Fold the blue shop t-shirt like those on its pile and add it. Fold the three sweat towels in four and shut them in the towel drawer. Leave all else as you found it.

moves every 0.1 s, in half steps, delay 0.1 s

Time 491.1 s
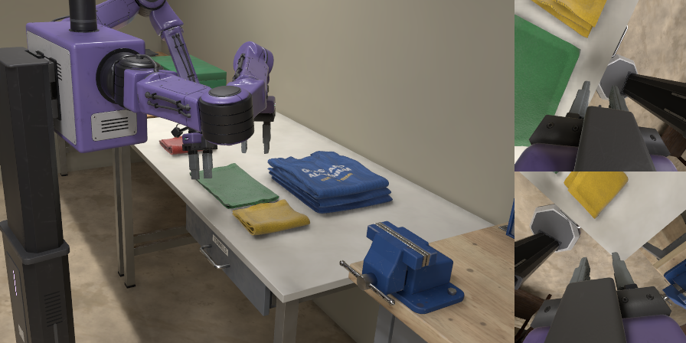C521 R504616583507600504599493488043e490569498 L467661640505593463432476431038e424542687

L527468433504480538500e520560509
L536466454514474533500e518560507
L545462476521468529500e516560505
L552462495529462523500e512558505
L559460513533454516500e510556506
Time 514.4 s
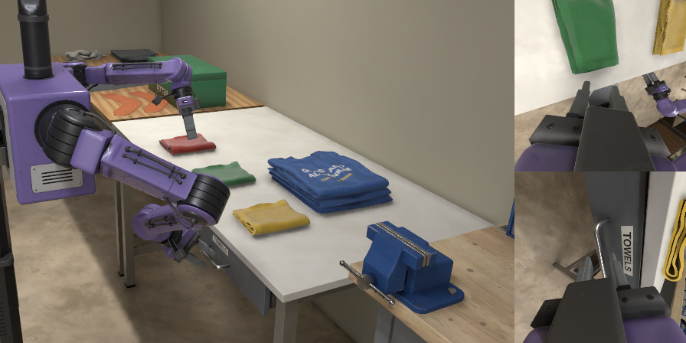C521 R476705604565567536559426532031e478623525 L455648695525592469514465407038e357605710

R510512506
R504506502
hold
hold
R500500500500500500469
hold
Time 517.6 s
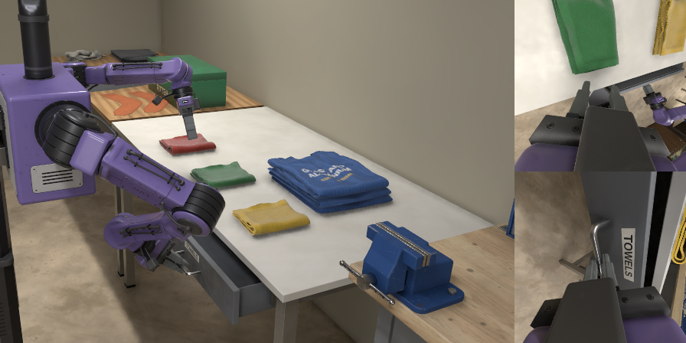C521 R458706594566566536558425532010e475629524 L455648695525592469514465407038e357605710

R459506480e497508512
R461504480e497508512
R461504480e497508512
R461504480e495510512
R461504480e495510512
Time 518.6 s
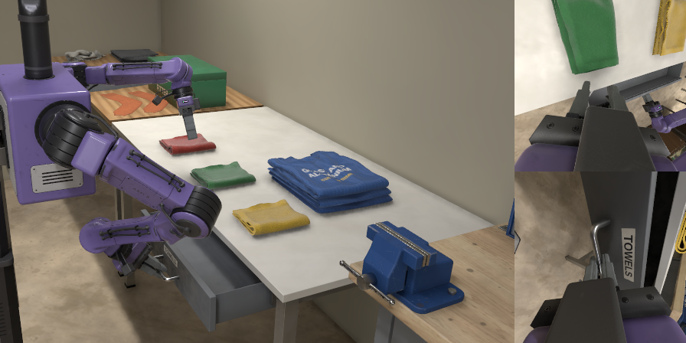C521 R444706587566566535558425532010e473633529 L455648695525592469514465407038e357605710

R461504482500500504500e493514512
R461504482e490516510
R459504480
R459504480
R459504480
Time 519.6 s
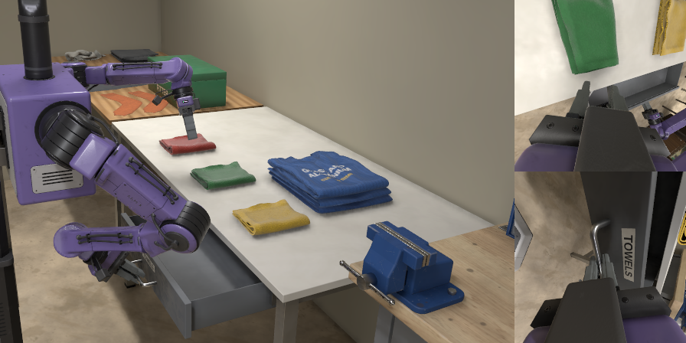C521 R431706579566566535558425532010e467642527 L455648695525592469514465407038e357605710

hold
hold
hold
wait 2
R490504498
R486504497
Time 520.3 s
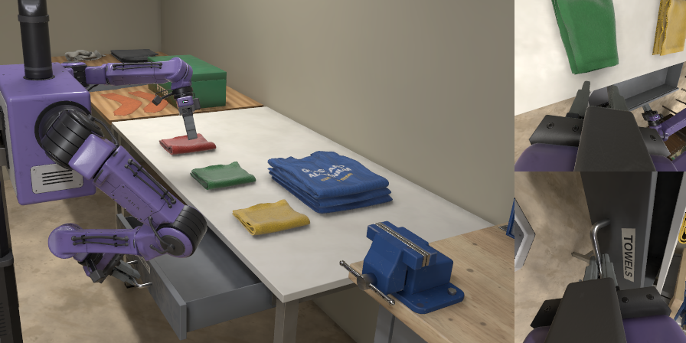C521 R430706578566567535558425532010e466643526 L455648695525592469514465407038e357605710

R484504493
R482504493
R480504493
R480504491
R480504491
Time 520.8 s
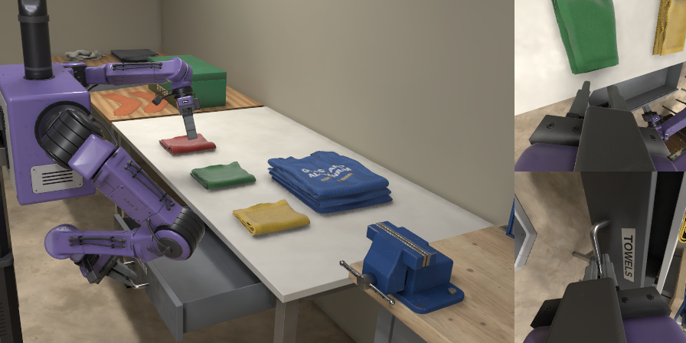C521 R427706577566567535559425532010e464644525 L455648695525592469514465407038e357605710

R480504493
R480502493
R482502493
R480502493
R480502491
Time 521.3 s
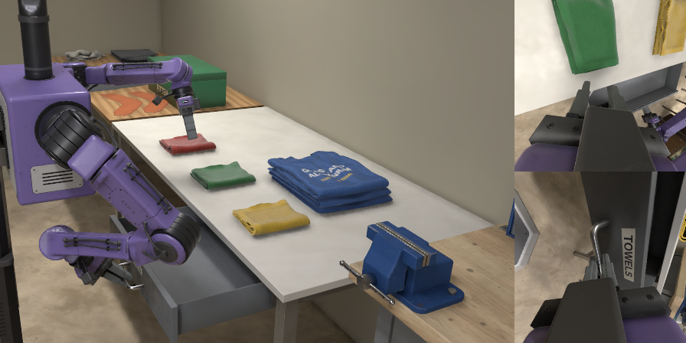C521 R425706576566567535559426532010e462646524 L455648695525592469514465407038e357605710

R480502491
R480502493
R480502493
R480502493
R482502493
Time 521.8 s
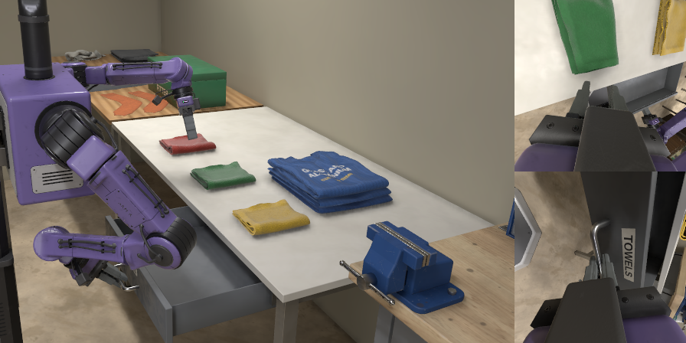C521 R422706574566567535559426532010e460648523 L455648695525592469514465407038e357605710

R480502491
R480500491
R480500491
R482500493
R480500491
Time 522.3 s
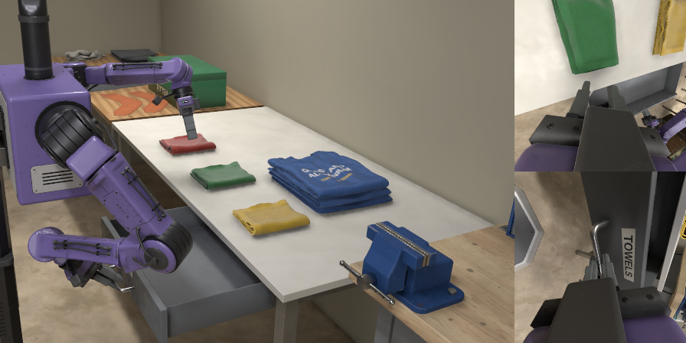C521 R419706573566567535559426532010e458650521 L455648695525592469514465407038e357605710

R480500491
R480500491
R480500491
R480500491
R482500491
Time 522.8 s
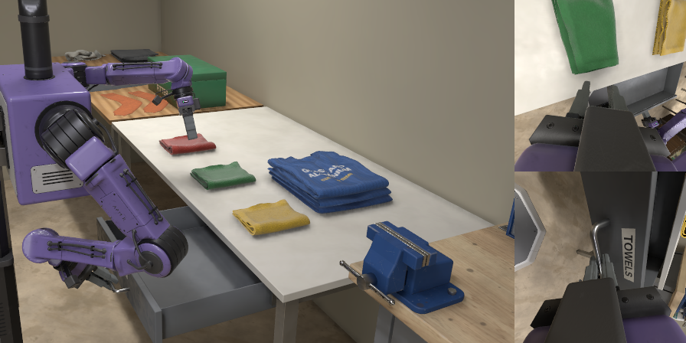C521 R416706571566567535559426532010e455652520 L455648695525592469514465407038e357605710

R482500493
R484498493
R486498495
hold
hold
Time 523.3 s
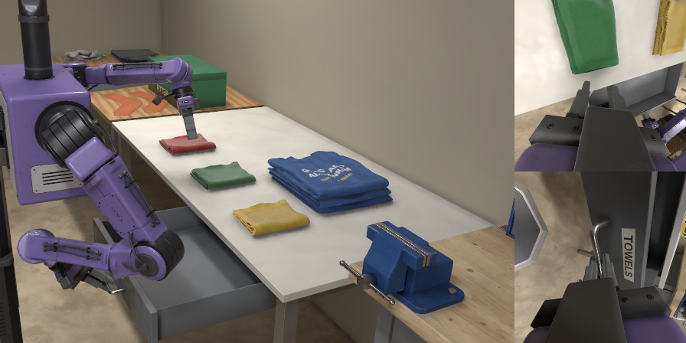C521 R414706570566567535559426532010e454653519 L455648695525592469514465407038e357605710

hold
R500500500500500500500
hold
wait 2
R496500498500500502518
R492498498500500506519
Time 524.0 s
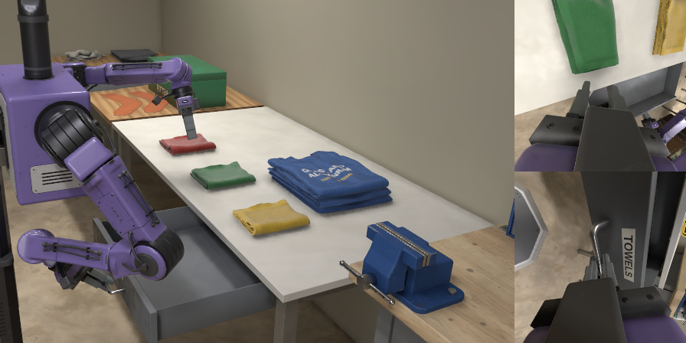C521 R414706570566567535559426532010e454653519 L455648695525592469514465407038e357605710

R490498496498500510500
R492496496495500512500
R492492494493500514500
R490486494491498516500
R486480493493498516500
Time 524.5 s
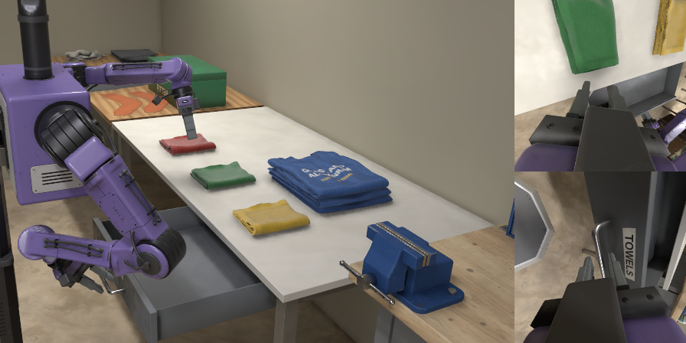C521 R412705569560573533564431534029e456651519 L455648695525592469514465407038e357605710

R486476493493500516500
R486478491495500512500
R490482492494500510500
hold
hold
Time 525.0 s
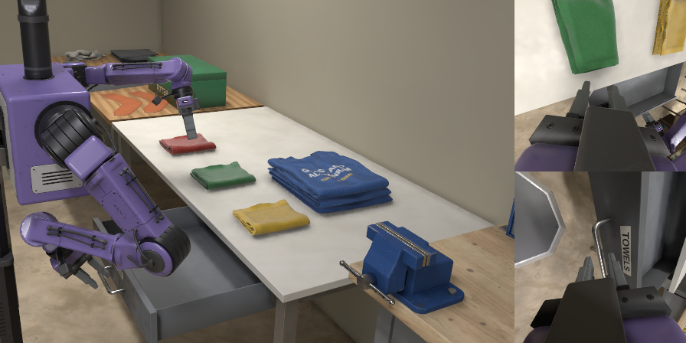C521 R410701568552580530570440538029e458649518 L455648695525592469514465407038e357605710

R498498500
hold
hold
hold
R500496500 L500496500
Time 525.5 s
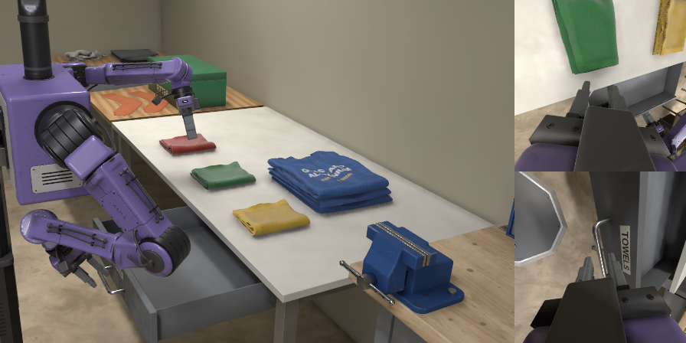C521 R409701568552580529571440538029e458650518 L455648695525592469514465407038e357605710

R500484500e500484500 L500484500e500484500
R500466500e500466500 L500466500e500466500
R500448500e500450498 L500448500e500450500
R500436498e498446494 L500434500e500442500
R500438500e498446494 L500438500e500442500
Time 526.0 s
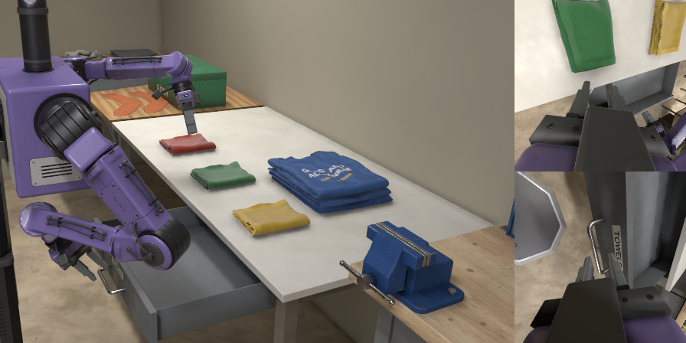C521 R409695568552580529571440538029e458645518 L455642695525592469514465407038e357600710

R500440500e498446496 L500438500e500444500
R500444500e500446500 L500446500e500446500
R500446500e500446502 L500446500e500446500
R500450500e500446502 L500450498e500448500
R500460500e502446508 L500458500e500450500
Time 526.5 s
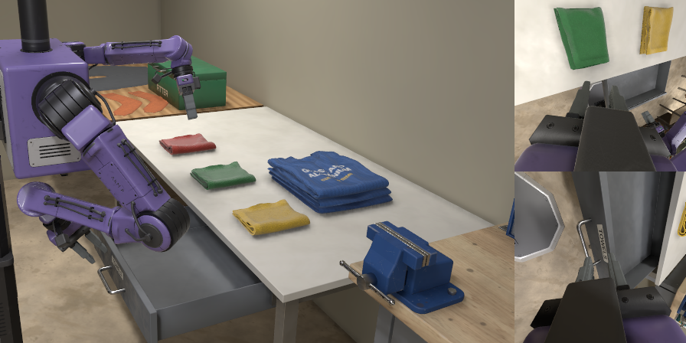C521 R409681568552580529571440538029e457632517 L455629695525592469514465407038e357586710

R500476500e502462508
L500490500
hold
R500498500
hold
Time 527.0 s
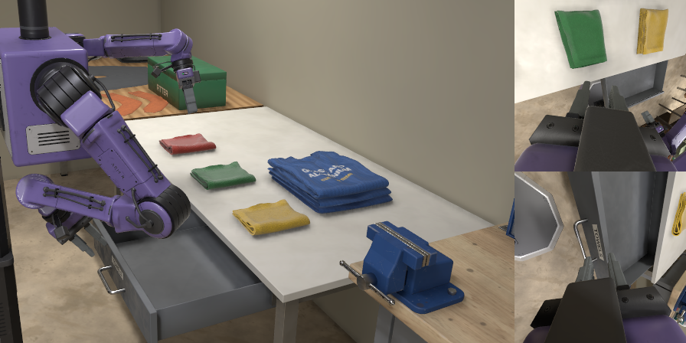C521 R409678568552580529571440538029e458627518 L455626695525592469514465407038e357582710

hold
R519498515502502498500 L495500516502498502500
R540496534 L490502533506496504504
R567494555504504494500 L485504555510494506500
R585492566506504494503 L483506565514492505500
R599488567508510496500 L483506567514490507500
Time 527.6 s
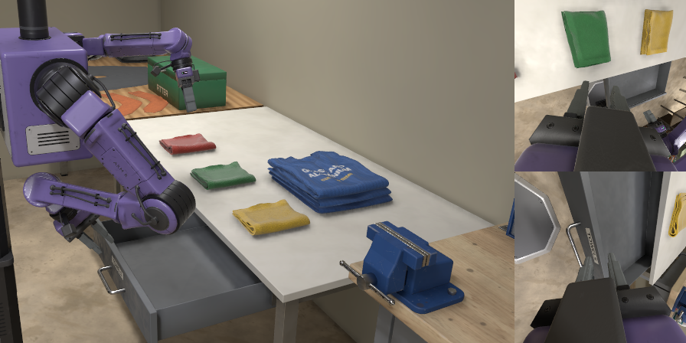C521 R416678573554579530570439536029e463623522 L453626701524593473516469406042e356581710

R607484565510512500505 L485506565514490507503
R611478559512518505500 L489506559514490509500
R613474555514520509500e556410493 L493508554514490509500e508502500
R613468551515522511500e545412478 L494508548514490509500e512504499
R610464547515522511504 L496510546512490509500
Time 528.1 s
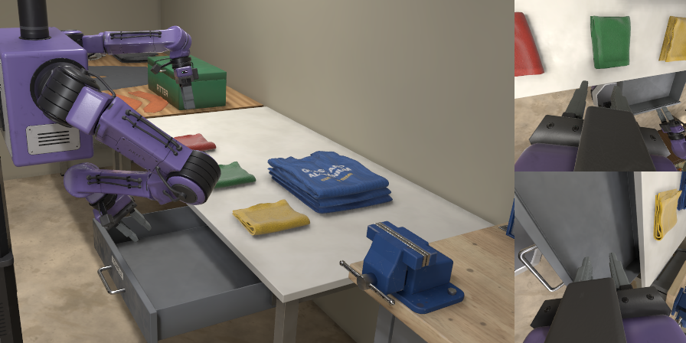C521 R439674586556578530574438524034e475606524 L450628713520597485525480405045e356580710

R606460543515524513500 L496508544512490507500
R600460539515526515500 L496508544512492507504
R594460534513528519500 L496508544512492505500
R590460530513530523504e508446460 L496508542510492506504
R585458524511532527500e504450458 L496508540510492506500
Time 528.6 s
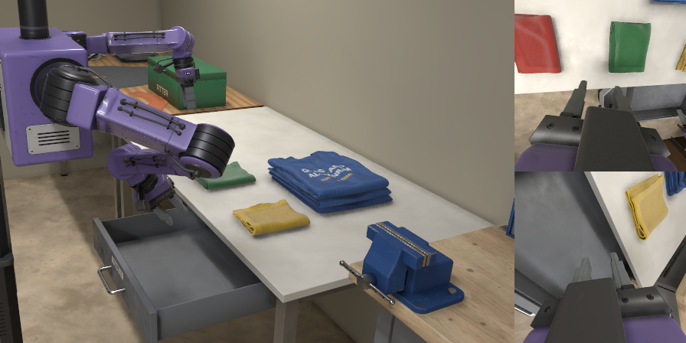C521 R460666595552581528584445503042e480591517 L449630723516599494531489406050e359580710

R583456522511532527500e502454460 L496508538508494504500
R581452518511532527500e500456462 L496506538508494504500
R579452516513532527504 L496506538510494504500
R577454516513532527500 L496506538510492504500
R575456514513532527500 L498508538510492504504
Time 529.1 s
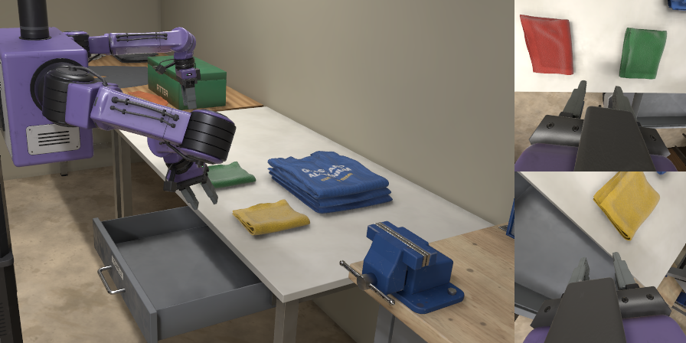C521 R477657599541588524591464479046e480582510 L449631731513599501536496407050e360580710

R575458514511532527500 L498508538508492504500
R573458515511532529504 L498508538508494504500
R571464515509532528500e500486498 L496506538508494504500
R569468515507534528500 L496508536508494504500e510506498
R567472513503534526500 L494506538508494504500
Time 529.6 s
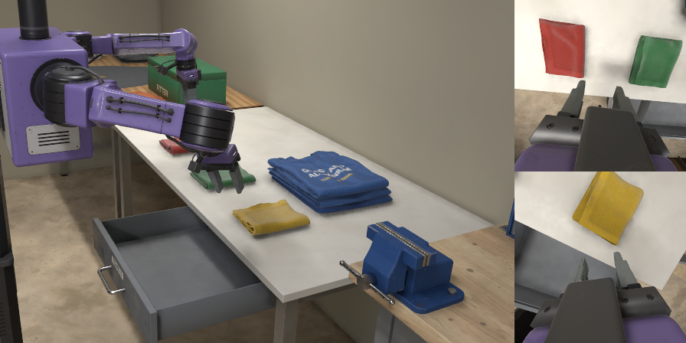C521 R492649602528593523589485456050e480577508 L448633739510599507541503409054e363580710

R565474513501534526503 L494508536508496504503
R565474513499534526500 L496506538508496502500
R563476513499534526500 L496508536508496502500
R561476513499536526500 L496508536508496502500
R559476513499536526503 L494506536508496502500
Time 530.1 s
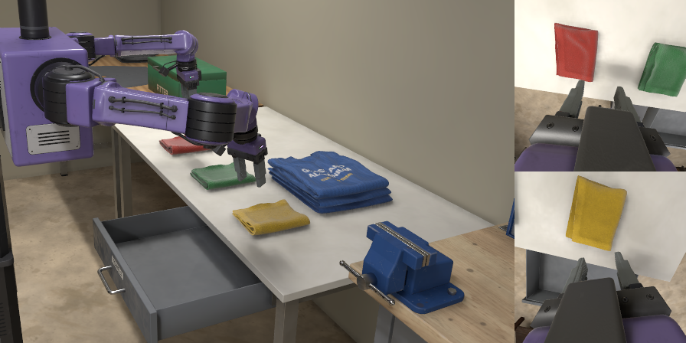C521 R506644605514597518576501435053e482575515 L447635747507599513544509411057e365581709

R559478513499536526500 L494506536508496502500
R557480513499534526500 L494506538508494502500
R555482511499534526500e506502550 L494508536508494504500
R553484511499534526500e504502550 L494508536508496504500
R542488508499530522500e502504542 L495506528506496502500
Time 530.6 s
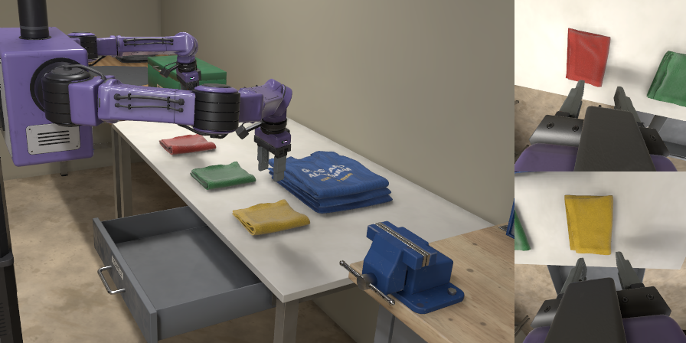C521 R518639608499599515556513418056e483574525 L446636754505598519547514413057e367581709

R532492506499522516503e502504538 L495504522
R518494505 L497502514504498500500
R508498502500506504500
hold
hold
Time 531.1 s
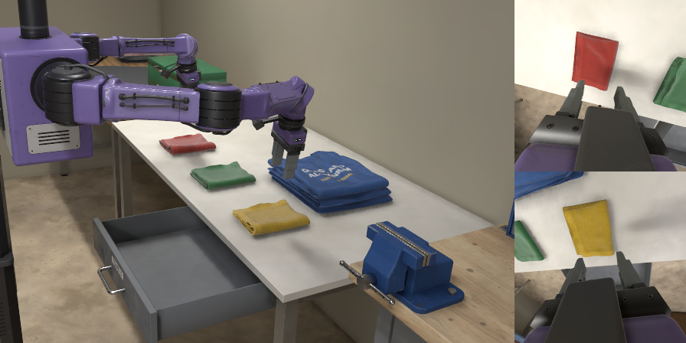C521 R523638609491598515544518412059e483574529 L445637758504598522548517414057e368581709

hold
hold
R498498500
hold
hold
hold
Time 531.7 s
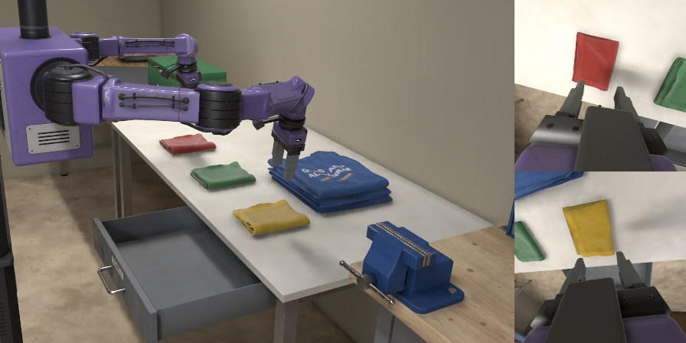C521 R523638609492598516544518412059e483574529 L445637758504597522548517414057e367581709

hold
R500510500e500508502 L500508500e502516500
R500524500e500524502 L500522500e502530500
R500544500e500542502 L500542498e502546500
R500558500e500552502 L500558500e502552500
R500560500e500552502 L500560500e502552500
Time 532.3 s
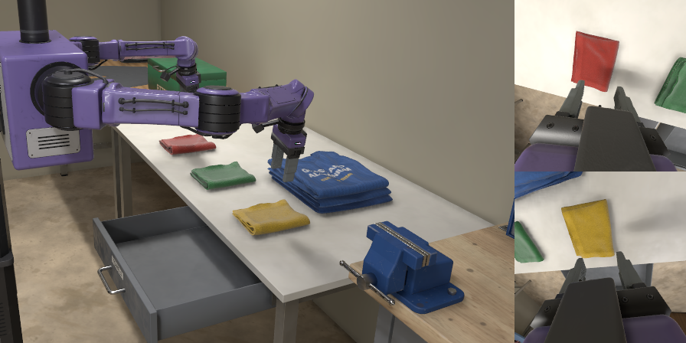C521 R523642609492598516544518412059e483579529 L445641758504597522548517414057e368587709

R500552500e500548500 L500554500e502548500
R500544500e500544500 L500544498e500544500
R500538500e500540500 L500538498e500540500
R500536500e500538500 L500536498e502538502
R500542500e500542500 L500542500e502542502
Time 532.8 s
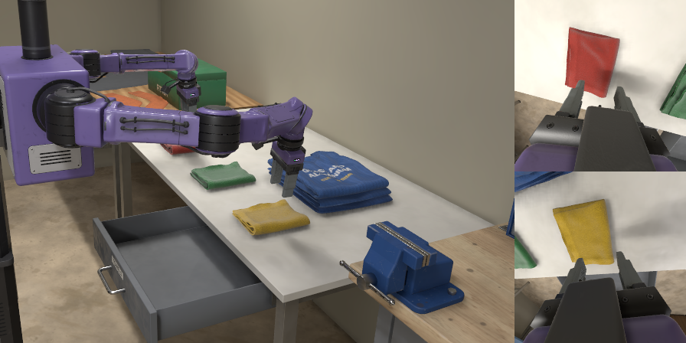C521 R523653609492598516544518412059e483589530 L445652758504597522548517414057e368596709

R500546500e500548500 L500544500e502548502
R500540500e500548498 L500540500e500550500
R500524500e500532498 Le500534500
hold
hold
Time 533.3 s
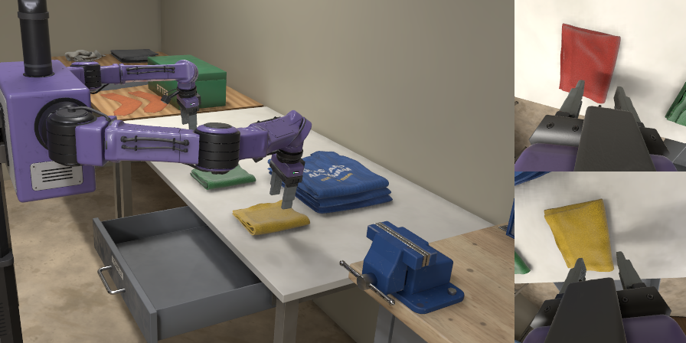C521 R523660609491598516544518412059e483596529 L445659758504597522548517414057e367604709

hold
hold
hold
R502508500
R502518502504500502496
R504530504506498502500
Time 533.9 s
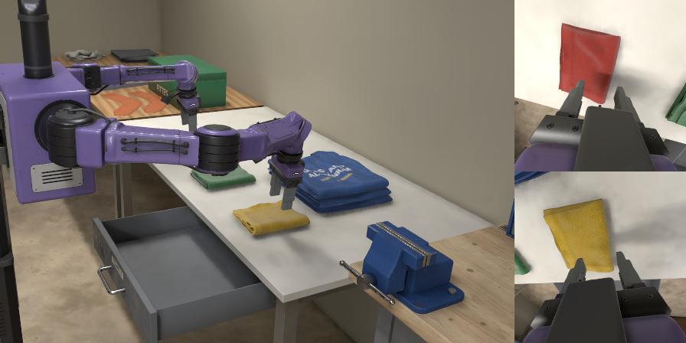C521 R523661609492598516544518412059e483597530 L445659758504597522548517414057e368604709

R506538506508498504495
R506544506508498504500
R506544506508498504500
R502546504508498504500
R502544502e498530504
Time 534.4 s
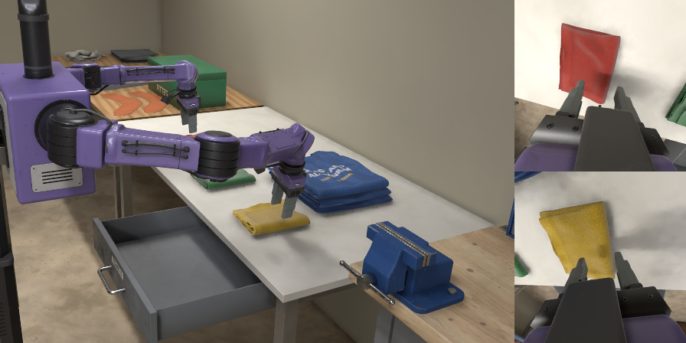C521 R524669610489597521544524414052e483602531 L445659758504597522548517414057e368604709

R500546502
R502544502
R500538502
R500528500
R500516500
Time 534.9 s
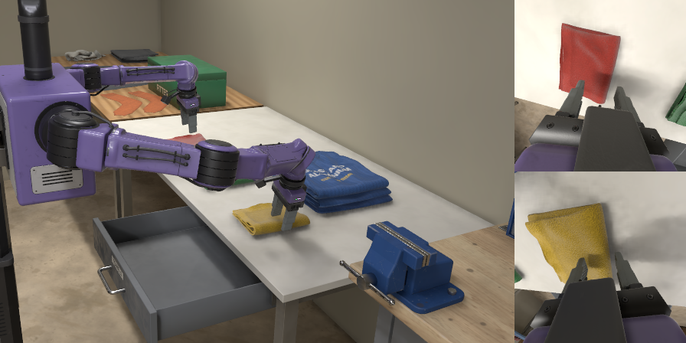C521 R524678611488597522545526414052e483606532 L445659758504597522548517414057e367605709

hold
hold
hold
hold
R500504500
R500508500
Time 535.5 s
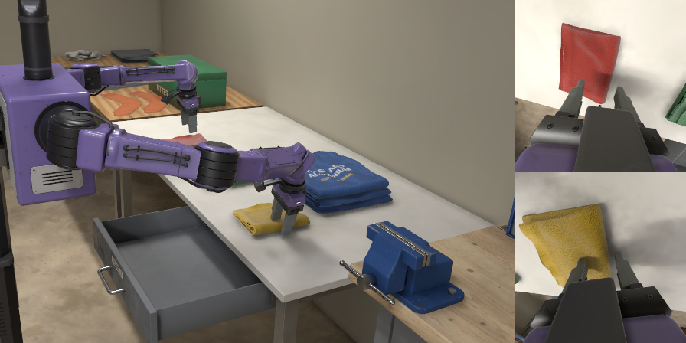C521 R524679611488597523544526414052e482607532 L445659758504597522548517414057e367605709

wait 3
R500502500
R498504500
hold
R498504500
hold
R498506500
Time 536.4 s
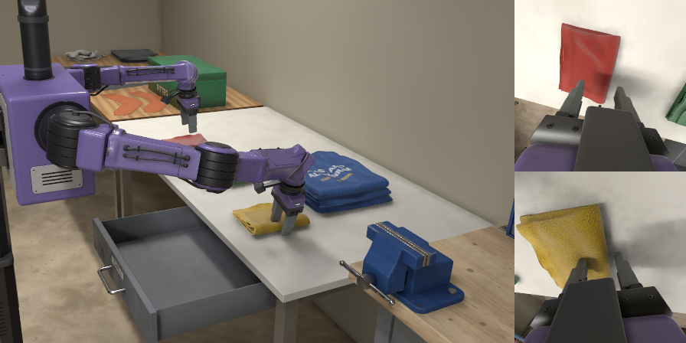C521 R524681611488597523545525414052e482607533 L445659758504597522548517414057e368605709

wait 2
R498506502500500502495
hold
R498504504500500502495
R498504504500500500500
R498502504500500500493
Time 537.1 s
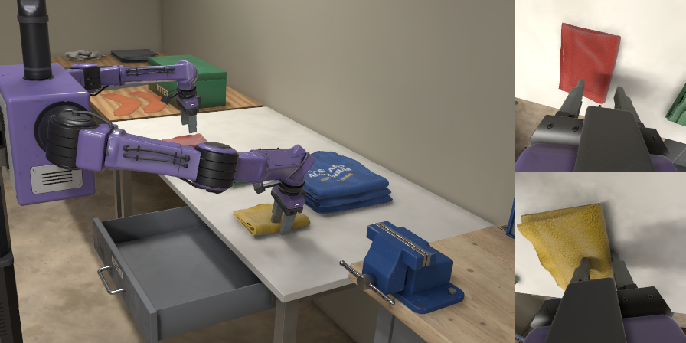C521 R524681611488597523544526414042e482607533 L445659758504597522548517414057e367605709

R498502506
R498504506500500500495
R496504506
R496504504500500500493
R496504506
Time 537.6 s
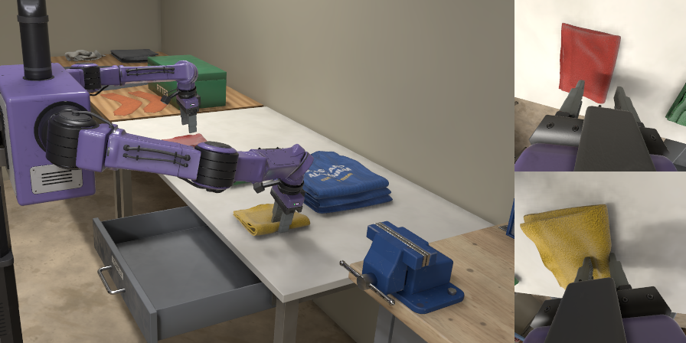C521 R524681612488597523544526414026e482607534 L445659758504597522548517414057e367605709

R498504504498500500494
R496504506
R498506504498500500493
R498506506500500500500
R498506504500500500492
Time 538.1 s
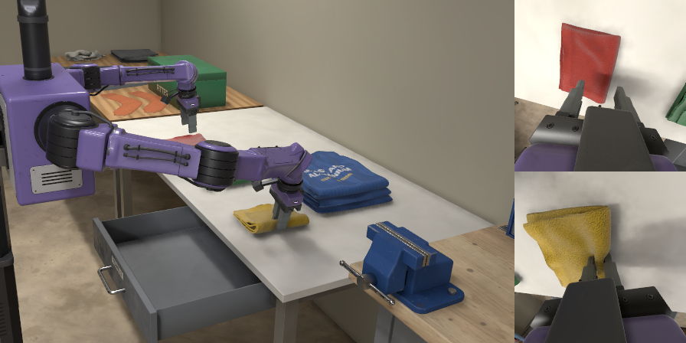C521 R523680613488597522544525414018e482607534 L445659758504597522548517414057e368605709

R496506504
R496506504500500500492
R496504506
R496504506500500500493
R496504506500500500493
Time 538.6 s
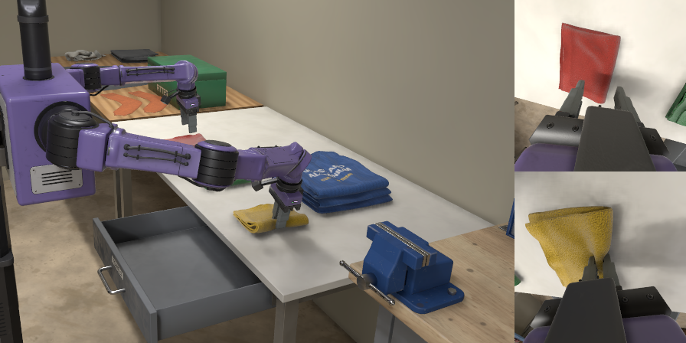C521 R523680614488597523545526414014e482607535 L445659758504597522548517414057e368605709

R498506504500500500493
R498506504
R498506502
hold
hold
hold
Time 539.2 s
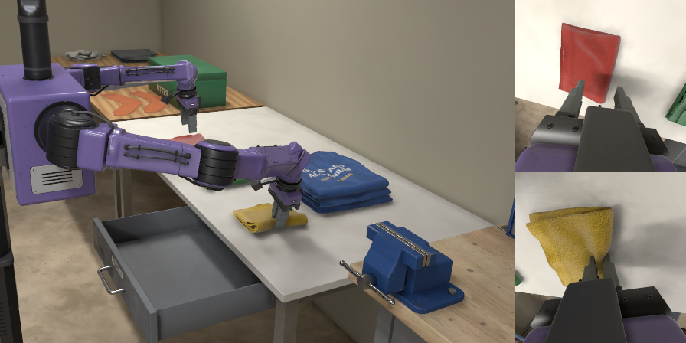C521 R522680615488597523545526414014e482607535 L445659758504597522548517414057e367605709

R500492502
R498482502500500502500
R496466504
R494456506
R494448506502500502500
R492444508
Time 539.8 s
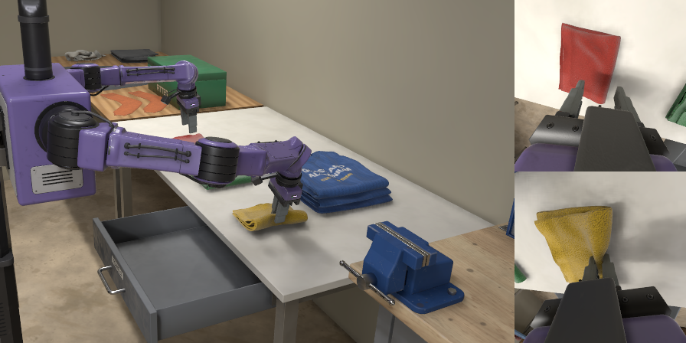C521 R522675615488596523544526414012e483603534 L445659758504597522548517414057e367605709

R490444510
R489444515502498502500e500482496
R487444515504498502500
R485444515
R486446511504498502500
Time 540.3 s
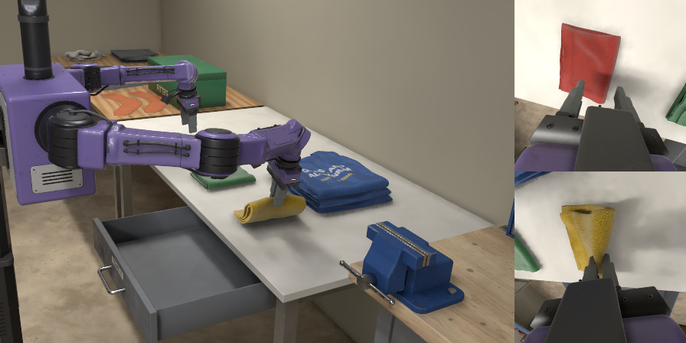C521 R520663618486596525545529415012e483599533 L445659758504597522548517414057e367605709

R486446507504498502500
R486448501
R486448497504500502500
R480450491e501486476
R477450487502500504500e499488472
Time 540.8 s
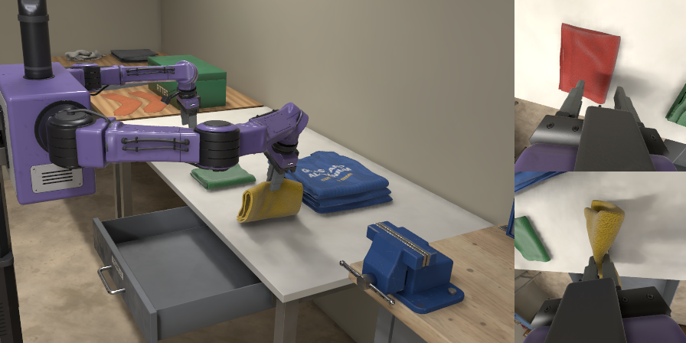C521 R517652619485595527545531416012e483594530 L445659758504597522548517414057e368605709

R473452483502500504500e499482470
R471454483e496480466
R473462483502500502500
R477472487
R488482491502500502500
